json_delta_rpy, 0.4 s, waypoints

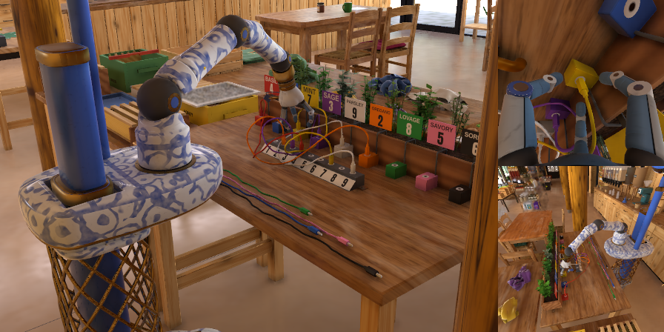R 698 227 879, 29 -2 -96, 96 3 29, 62, tips 0 -40 146, 35 20 147, -33 19 147. Base. Camera -519 -1250 1505, 52 77 -38, 82 -57 -4

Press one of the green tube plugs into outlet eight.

{"arm": {"position": {"x": -2.8, "y": -0.5, "z": 6.0}, "rotation": {"roll": 0.4, "pitch": 0.2, "yaw": 0.0}, "grip": 0.46, "thumb": {"thumb_x": 0.0, "thumb_y": -0.9, "thumb_z": 0.1}, "index": {"index_x": 0.6, "index_y": 0.3, "index_z": 0.0}, "middle": {"middle_x": -1.6, "middle_y": 1.0, "middle_z": 0.1}}, "base": {"forward": 0.0, "left": -0.1, "turn_left": 0.0}}
